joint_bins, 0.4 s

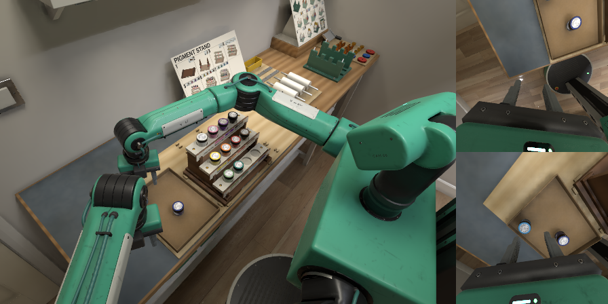R joints 96 4 -94 71 -82 88 -69, 637 76 125, -1 0 -100, -70 -72 0, 52. L joints 110 57 -93 120 106 -97 22, 474 259 219, 0 0 -100, -66 -75 0, 48. Torso joints 542. Camera 217 407 832, 27 -62 -74, -87 -48 8

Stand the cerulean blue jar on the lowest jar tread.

116 117 122 110 121 118 122 120 128 128 128 128 128 128 128 111 128
